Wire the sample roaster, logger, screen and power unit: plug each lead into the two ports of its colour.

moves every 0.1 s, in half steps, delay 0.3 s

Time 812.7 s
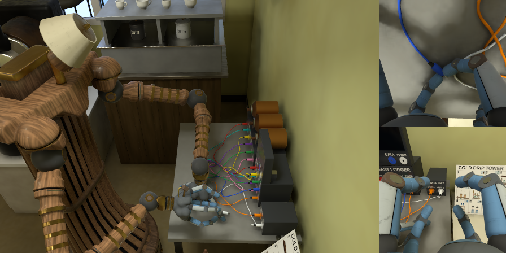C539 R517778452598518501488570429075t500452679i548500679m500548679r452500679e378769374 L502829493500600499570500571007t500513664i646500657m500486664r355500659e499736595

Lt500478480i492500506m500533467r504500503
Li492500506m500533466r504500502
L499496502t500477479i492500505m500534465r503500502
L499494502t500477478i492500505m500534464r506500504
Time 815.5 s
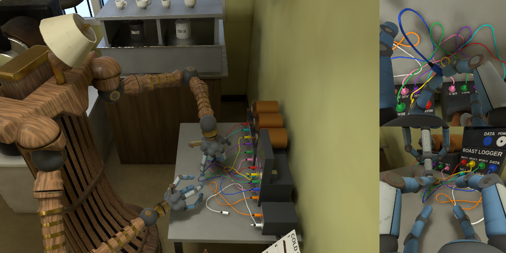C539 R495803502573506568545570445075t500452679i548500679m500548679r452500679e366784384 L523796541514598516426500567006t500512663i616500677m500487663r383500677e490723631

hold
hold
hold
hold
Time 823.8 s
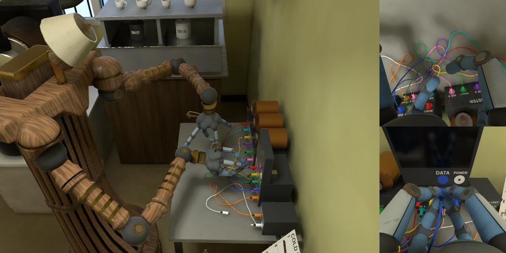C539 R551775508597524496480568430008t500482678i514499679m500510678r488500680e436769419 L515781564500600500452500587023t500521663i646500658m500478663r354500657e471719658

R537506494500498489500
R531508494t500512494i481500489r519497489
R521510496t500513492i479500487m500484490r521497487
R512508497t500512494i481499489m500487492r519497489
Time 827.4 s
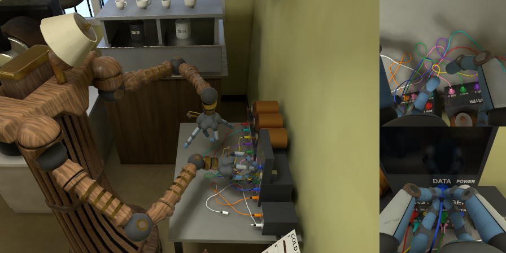C539 R567779507598517498486570430006t500484677i513502678m501509678r489502679e439768422 L516781564500600500451500587023t500521663i646500658m500478663r354500657e472719658

Rt500499500i501500500m500501500r499500500
R501500498t500499499i501500499m500501499r499500499
Rt500499499i501500499m500501499r499500499
Rt500498499i502500499m500502499r499500499
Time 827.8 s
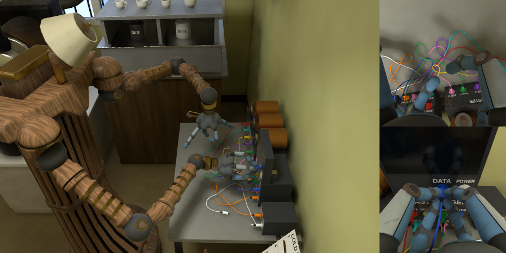C539 R567779507598518498486570430008t500483677i514501679m501510678r488502680e438768422 L515781564500600500452500587023t500521663i646500658m500478663r354500657e472719658

R494498498t500490501i511499500m499513501r489499500
R487496499t500482501i519499500m499519501r482499500
R478494499t500479501i521499500m499523501r478499500
R471492501t500481501i519499501m500522501r478499500
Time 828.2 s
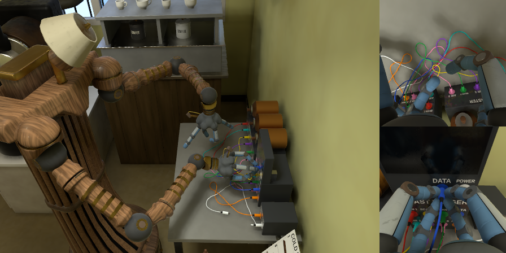C539 R567780507598518498486570430013t500480677i516502678m501512678r486502679e438767422 L516781564500600500452500587023t500521663i646500658m500478663r354500657e472719658

R461488500t500485501i516499501m500519501r481499500
R451482503t500492501m500513500 L497500497500502500500
R438468502t500498500i506500500e484512487 L497502486500504500500
R430454496501502498500t500502500 L497506471500506500500
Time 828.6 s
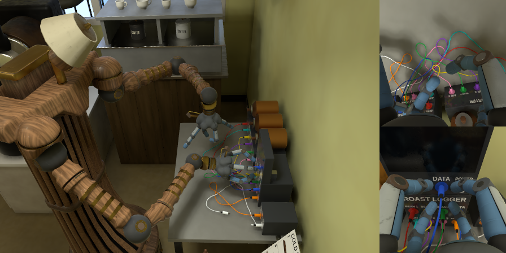C539 R563779507598518498486570430058t500457678i537500678m500535679r465501679e437768421 L515781564500600500452500587023t500521663i646500658m500478663r354500657e471719658

R432452471501504498500t500503500 L495512446500514500500
R438462443t500502500 L496518424500522500500
R451482418500504500500 L496522409500530500500
R461500405500506500500 L495524402500536500500e555510419
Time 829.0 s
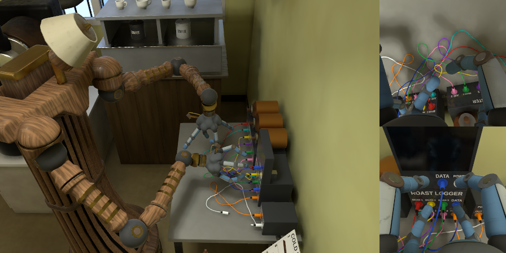C539 R551773507598518498486570430077t500450679i547500679m500547679r453500679e433770417 L515782561500600500454500589023t500521663i646500658m500478663r354500657e473720656

R465506400500506500500 L493524401500542500500e552502420
R465506400500506500500 L494524404501544498500
R465506400 L494524404499544497500
R465506400500506500500e423496441 L495524402498546499500
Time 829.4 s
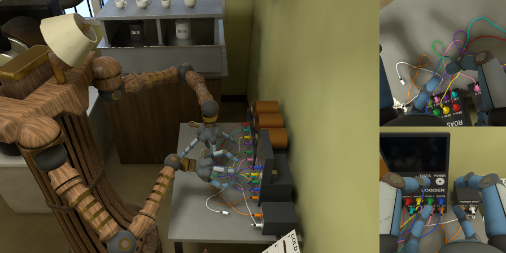C539 R540768491598518495484570430076t500452679i548500679m500548679r452500679e423771404 L515787542499600500474500597023t500521663i646500658m500478663r354500657e484722642

R465508400500506500500e420498448 L495524402498546499500
R464508402500506500500e422494449 L496524403498546499500
R465506400e419488450 L496524403498544499500
R467506401500504500500e420484453 L494526404499540497500
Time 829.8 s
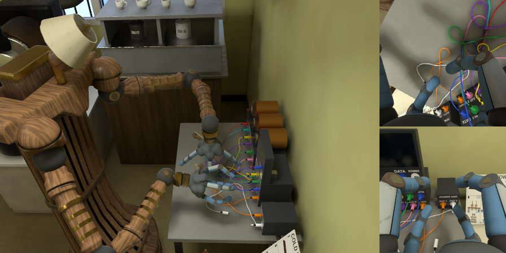C539 R533770469598517491481570431076t500452679i548500679m500548679r452500679e407771389 L515793521499600500509500600023t500521663i646500658m500478663r354500657e494724623

R466506407499504502500e424482459 L493530405499536497500r501499501
R469506415499504502500 L493536410500532500500
R479504438 L496546424498524499500
R485502463 L499554443499516497500e499526436
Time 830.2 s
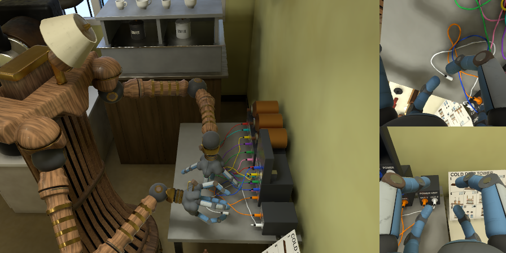C539 R526772447598517488479570432076t500452679i548500679m500548679r452500679e388769378 L514798500499600500541500591023t500521663i646500658m500478663r353501657e500725603

R493500486 L499548471e497520466
L499534493e497518488
L500516504e497512501
L500502504498500499500
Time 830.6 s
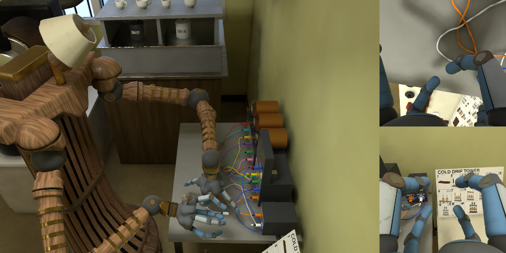C539 R521773433597518486478570432076t500452679i548500679m500548679r452500679e376766372 L514808482499600501558499582023t500521663i646500658m500478663r354500658e501730585

hold
hold
hold
hold
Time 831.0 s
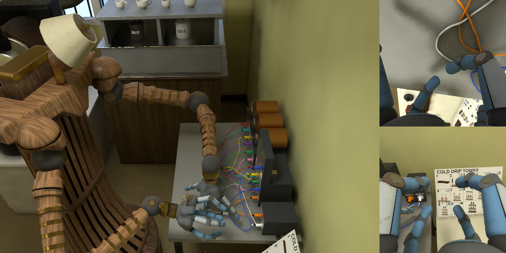C539 R521773432597518486478570432076t500452679i548500679m500548679r452500679e375765372 L514813481500600501558500581023t500521663i646500658m500478663r354500658e501732584

R500498504 L499498506
R499498506
hold
hold
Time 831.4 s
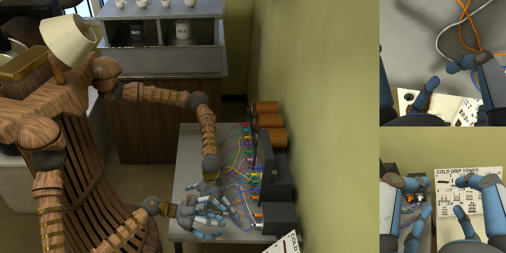C539 R521773432597518486477570432076t500452679i548500679m500548679r452500679e375765372 L514813481500600500558500581023t500521663i646500658m500478663r354500658e501732584

hold
L495506507500502500500t500498500m500502500
L493518510500506500500t500498498i498500501m500504497r501500501
L489534515498516499500t500498500i500499500m500502500r500501500
L488546519498522499500t500499500i500500499m500502499
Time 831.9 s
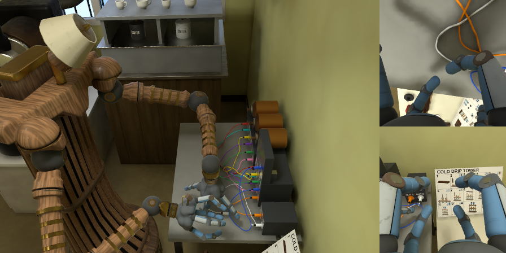C539 R521773433597518486477570432076t500452679i548500679m500548679r452500679e376766372 L514813481500600500559500581023t500521663i646500658m500478663r354500658e501732584

L489548515498520499500t500496498i496500504m500507496r505500504
L493542510500512500500t500500501i501500500m500500501r499500499e495518502
L496532505500506500500t500497499i498500502m500504498r502500501e497512497
L497526503t500500502i502500498m500498503r497500498e497512497
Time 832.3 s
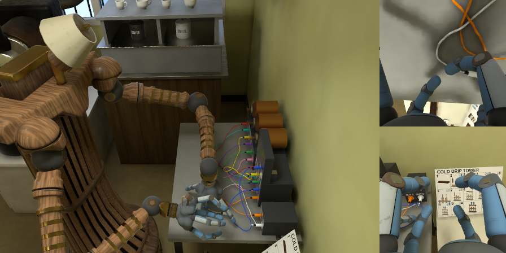C539 R521773433597518486478570432076t500452679i548500679m500548679r452500679e376766372 L512822484500600500568500573018t500519662i645500658m500481662r355500658e500736587

L497518503t500498499i501500499m500503499r500499500
L499512502t500501501i504500496m500498502r498500499
L499508502i505500496
L499506502t500501501r496500496
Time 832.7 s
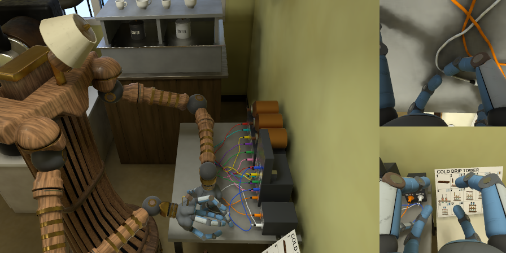C539 R521773433597518486477570432076t500452679i548500679m500548679r452500679e376766372 L511829485500600500571500570013t500517662i642500661m500484662r355500658e499739587

Lr497500497
Li501500499r497500497
Lr496500496
Lt500501502m500498502r496500496
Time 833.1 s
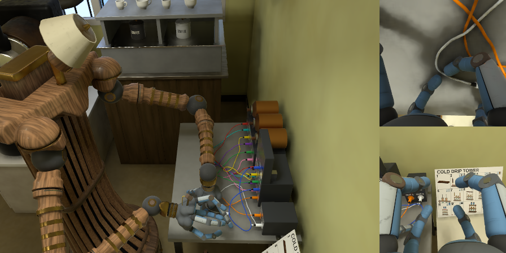C539 R521773433597518486478570432076t500452679i548500679m500548679r452500679e376766372 L511830485500600500571500570013t500517662i646500658m500484662r356500660e499740587

Lt500499501m500501501r497500497
Lt500496501m500504501
hold
Lt500496501m500504501
Lt500496501m500504501
Lt500496501m500504501
Lt500496501m500504501
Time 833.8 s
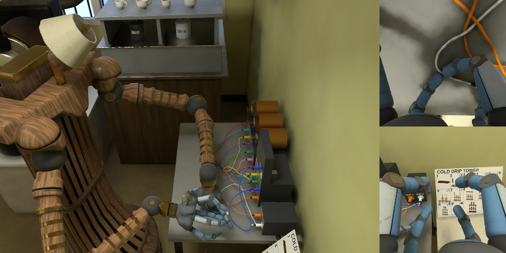C539 R521773433597518486477570432076t500452679i548500679m500548679r452500679e376766372 L511830485500600500571500570006t500513662i646500657m500487662r358500661e499740587

Lt500496500m500505501
Lt500495500m500506501
Lt500494496i498500501m500509494r497500497
Lt500484486i494500505m500523479r501500500
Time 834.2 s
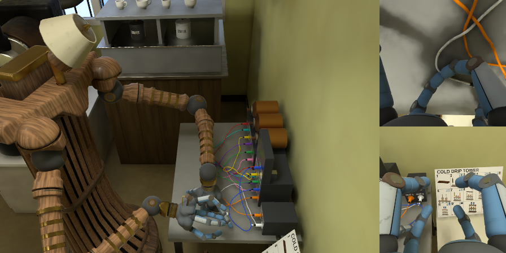C539 R521773433597518486478570432076t500452679i548500679m500548679r452500679e376766372 L511830485500600500571500570000t500509663i646500657m500491663r358500661e499740587

Lt500475475i492500506m500534462r504500503
L498504504t500474473i492500506m500537458r506500505
L496494505i492500506r505500504
L488480508i492500506r506500504
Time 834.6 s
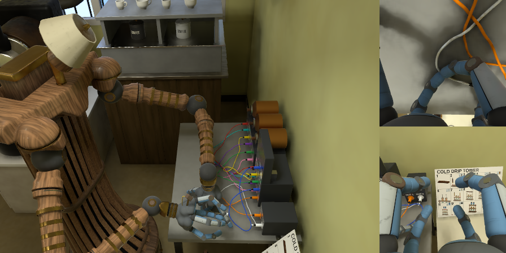C539 R521773433597518486477570432076t500452679i548500679m500548679r452500679e376766372 L511830485500600500571500570000t500507663i643500660m500492664r361500663e499740587

L472458514500498500500i492500505r506500504
L456448520500494500500i492500505
L437464529499488502500i492500505r505500503e500490526
L424488535501482503500i492500505r505500503
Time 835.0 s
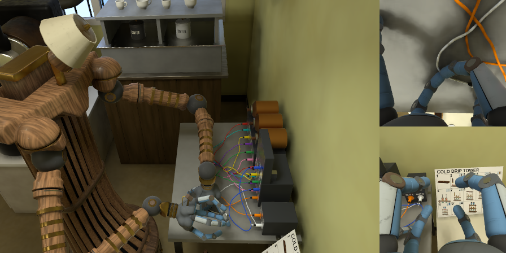C539 R521774433597518486477570432076t500452679i548500679m500548679r452500679e376766372 L509827486500600500571500571000t500507663i633500667m500492663r368500669e499739588

L418500539502480501500i492500504r505500503
L416504538500478500500i491500504r504500502
L419504537499480502500i493500503r504500502e489522526
L427504534501484503500e491516520
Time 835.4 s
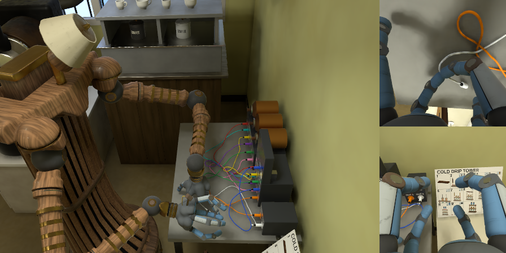C539 R521773433597518486478570432076t500452679i548500679m500548679r452500679e376766372 L495821492500600500563500578000t500507663i624500673m500492663r374500672e499737595

L446504525501490503500r504500502e494510513
L465502515501494503500e496510505
L483500508r503500501
Lr502500501
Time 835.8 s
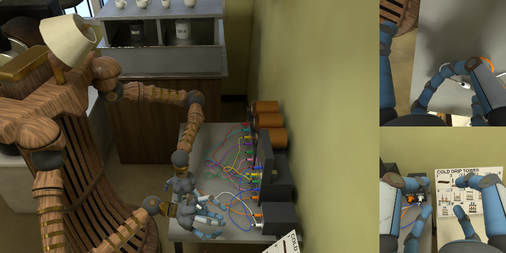C539 R521773433597518486478570432076t500452679i548500679m500548679r452500679e376766372 L479822499501600499552500586000t500507663i616500676m500492663r378500674e496742601

Lr502500501
Lr503500501
Lr502500501
Lr502500500
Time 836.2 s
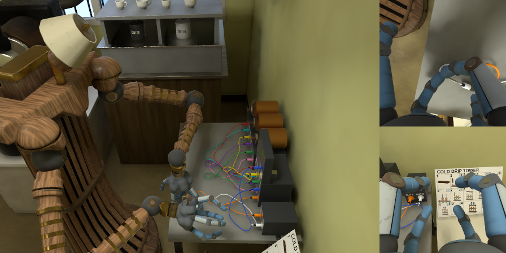C539 R521773433597518486477570432076t500452679i548500679m500548679r452500679e376766372 L476822500500600500550501586000t500507663i616500677m500492663r381500676e496743602

Lr501500500
Lt500476475i501500500m500535460r500500499
Lt500490485i510500495m500520476r489500495
Lt500511497i522500488m500493494r483500491
Lt500523501i522500487m500477499r478500487
Lt500525503i516500489m500473503r481500487
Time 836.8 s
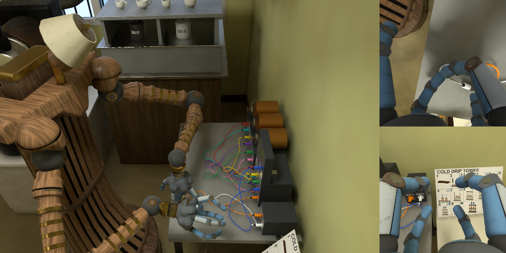C539 R521773433597518486477570432076t500452679i548500679m500548679r452500679e376766372 L476822500500600500550501586000t500507663i617500676m500492663r384500677e496743602

Lt500517502i511500491m500479505r485500489
Lt500505500m500492502
hold
L497494501i502500498
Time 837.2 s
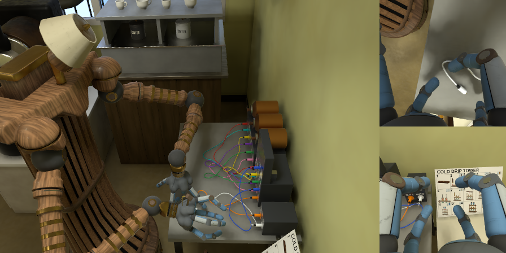C539 R521773433597518486477570432076t500452679i548500679m500548679r452500679e376766372 L476822500500600500550501586039t500530663i640500663m500472662r360500663e496743602

L497480501
L503464499
L520444489500496500500
L540442474500494500500
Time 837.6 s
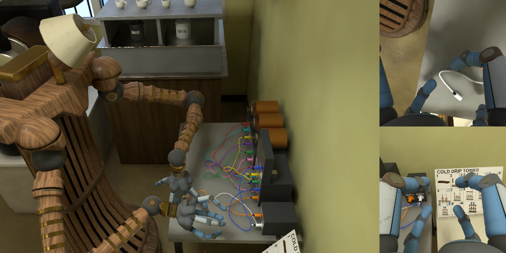C539 R521773433597518486477570432076t500452679i548500679m500548679r452500679e376766372 L476822500499600500550501586045t500532663i645500658m500468663r355500659e496743602

L566466459501490498500e514472462
L582494446501486498500e512484453
L586506443500486500500e507496449
L575506452500488500500e505500454
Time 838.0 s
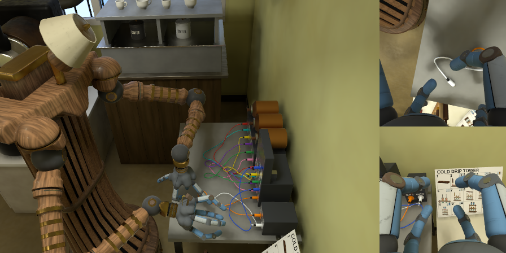C539 R521773433597518486477570432076t500452679i548500679m500548679r452500679e376766372 L482811496500600500548500588045t500532663i646500657m500468663r355500659e498738600

L556502467499492497500
L532502481
L512500492
hold
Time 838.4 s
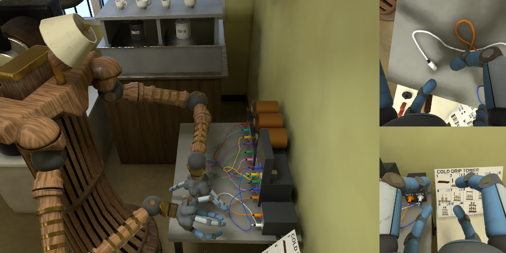C539 R521774433597518486477570432076t500452679i548500679m500548679r452500679e376766372 L500812485499600501539500592045t500532663i646500657m500468663r355500659e500736589

hold
hold
L494506498500502500500t500498500m500504500
L487514490500506500500t500492500m500509500
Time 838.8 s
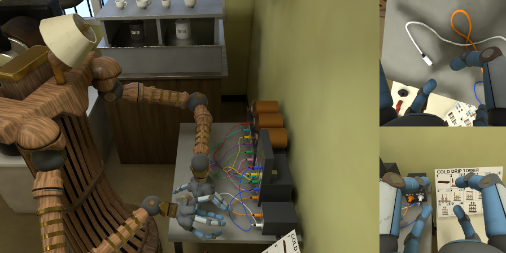C539 R521773433597518486478570432076t500452679i548500679m500548679r452500679e376766372 L503812483500600500538500592045t500532663i646500657m500468663r355500659e500736587

L476526479500518500500t500490500m500510500
L471538472500526500500t500494500m500505500
L473546477498522499500t500499500m500501500
L482544486498516499500t500495496i497500503m500508495r501500500e495518482
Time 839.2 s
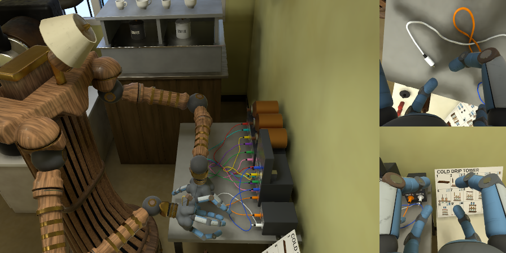C539 R521773433597518486477570432076t500452679i548500679m500548679r452500679e376766372 L501814481500600500542500591035t500527663i646500657m500473663r355500659e500736585

L490536493t500498500i501500500m500502500r499500499e497512488
L494528499t500495497i498500502m500507496r499500499
L497522503t500491495i495500504m500513492r501500501
L498516504t500501501i501500499m500498502r495500496
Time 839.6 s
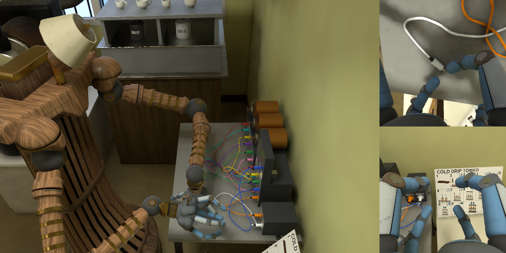C539 R521773433597518486477570432076t500452679i548500679m500548679r452500679e376766372 L496824476500600500555500583022t500521661i645500658m500480661r357500661e499740580

L501508503
L499504502500502500500i508500493r496500496
Li504500496
Lr497500498
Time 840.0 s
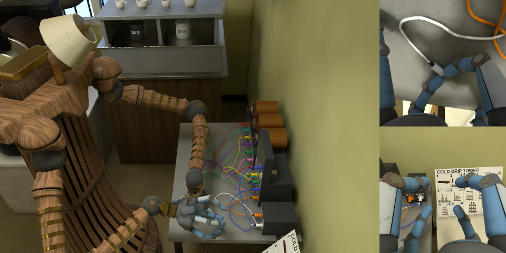C539 R521773433597518486477570432076t500452679i548500679m500548679r452500679e376766372 L496829476500600500555500584013t500517660i641500662m500485659r357500661e498743579

Lr497500497
hold
Lt500498500m500503500
Lt500496500m500505500
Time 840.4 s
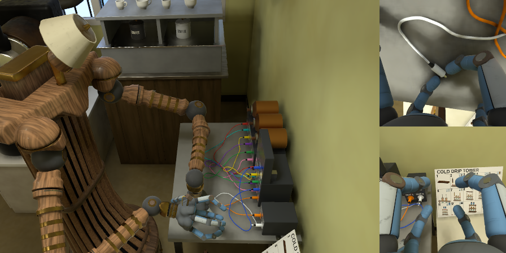C539 R521773433597518486477570432076t500452679i548500679m500548679r452500679e376766372 L496829476500600500556500583023t500521662i646500658m500479663r356500659e498743579

L499498502t500495500m500505500
Lt500495501m500505500
Lt500495501m500505500
L499498502t500495500m500505500
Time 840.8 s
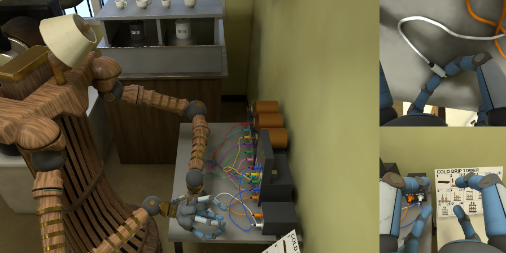C539 R521773433597518486477570432076t500452679i548500679m500548679r452500679e376766372 L496829476500600500556500583017t500518662i646500657m500482663r354500658e498743579

Lt500499499m500501499
Lt500491492i496500503m500515488r503500503
Lt500482483i493500506m500528473r507500506
Lt500476477i492500506m500535463r508500506
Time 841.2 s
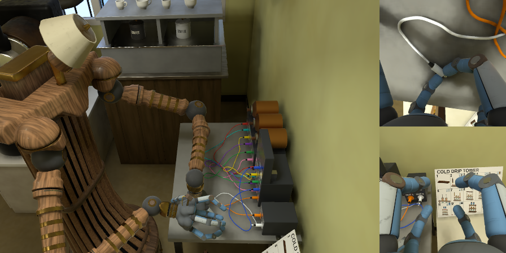C539 R521773433597518486477570432076t500452679i548500679m500548679r452500679e376766372 L496829476500600500556500583008t500513664i646500657m500486664r354500657e498743579

Li492500506m500534464r508500506
Li492500506r508500506
Li492500505m500535463r508500505
Li492500505r508500505
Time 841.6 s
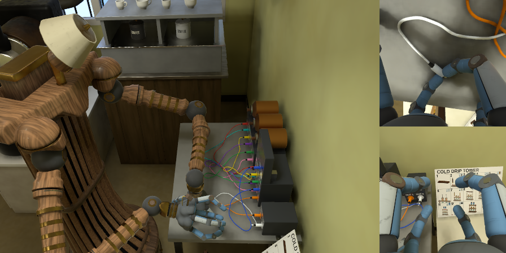C539 R521773433597518486477570432076t500452679i548500679m500548679r452500679e376766372 L496829476500600500556500583006t500512662i639500663m500487662r361500663e498743579

Li492500505r508500505
Li492500505r508500505
Li492500505r508500505
Li492500505r508500505
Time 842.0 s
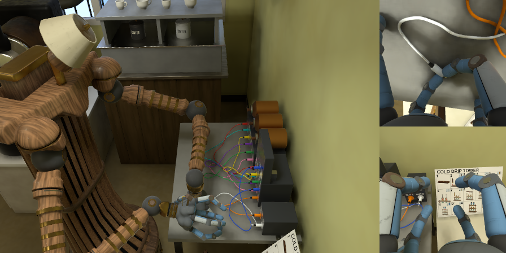C539 R521773433597518486478570432076t500452679i548500679m500548679r452500679e376766372 L496829476500600500556500583006t500512662i631500668m500487662r369500668e498743579

Li492500505r508500505
L499500502
L498496504i491500505r509500505
L498488504
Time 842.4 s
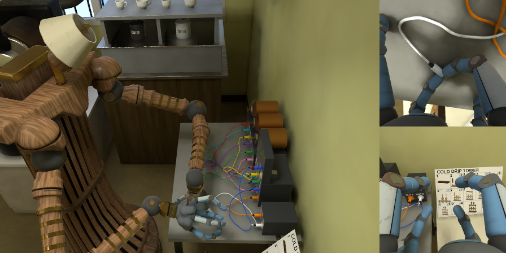C539 R521773433597518486478570432076t500452679i548500679m500548679r452500679e376766372 L496829476500600500556500583006t500512662i628500671m500487662r372500671e498743579

L500480504i492500504
L499466506i494500503r505500502
R498498506 L502454510500498500500
R494502515501496498500 L509442525498488499500r503500501e508472523
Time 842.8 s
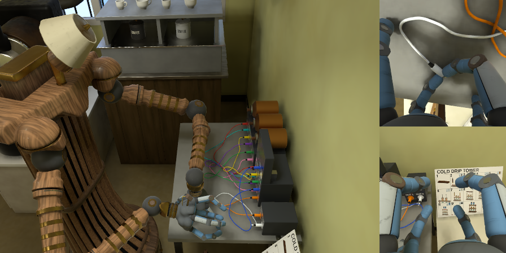C539 R521774433597518486477570432076t500452679i548500679m500548679r452500679e376766372 L496827476500600500556500583006t500512662i620500675m500487662r380500675e498742579

R488510528501490498500 L516436544497476497500e507470544
R480520550499482497500 L526440566498462495500e502478566
R472530571500474496500 L532452583498450495500e496488581
R467536582502468496500 L535462591497442492500e491492587
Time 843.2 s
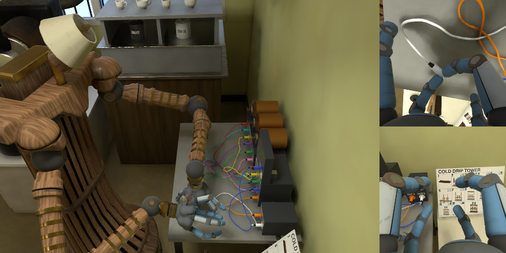C539 R520774434598517488479570432076t500452679i548500679m500548679r452500679e375766372 L498816479501600499550500586006t500512662i616500677m500487662r384500677e500738583

R466538588502466496500 L535466589498436490500e488494578
R466540588502464496500 L534468587500434491500e487494566
R466542588502464496500 L533470584501434492500
R466540588502464496500 L534470582504434491500
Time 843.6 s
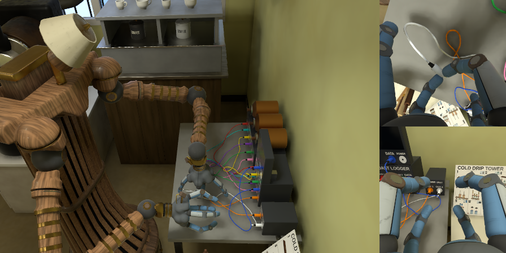C539 R514781450599515508495571429076t500452679i548500679m500548679r452500679e370768373 L505806497507600498513501599006t500512662i616500677m500487662r384500677e499734600

R466540588502464494500 L533468584506434492500
R466540588502464494500e490532522 L534466587506438492500e489476545
R466540588502464496500e496532524 L537468590506442492500e493442547
R466540588502462496500e503532528 L538476588507452494500e490444548
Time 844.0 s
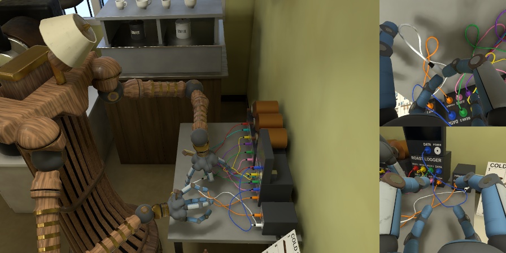C539 R507790470594511533516571432076t500452679i548500679m500548679r452500679e366773375 L513799516514599504463501593006t500512662i616500677m500487662r384500677e495733615

R467540586502464496500e509534530 L533488580505464498500e485474544
R469540582500466496500e513534530 L521508553503480499500
R473534578500468496500e518530529 L509518525
R480524557501476498500e518520523 L499514506
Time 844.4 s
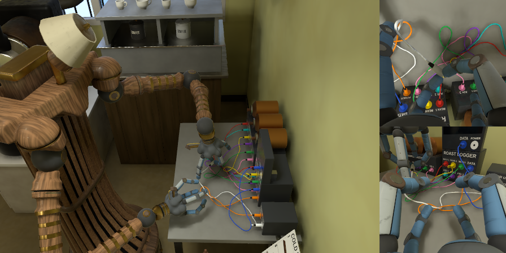C539 R499799490582507557536571440076t500452679i548500679m500548679r452500679e364780381 L521794535515598514430501571006t500512662i616500677m500487662r384500677e492725627

R486514533502486501500 L498504499
R492506514500492500500
R496502505
hold
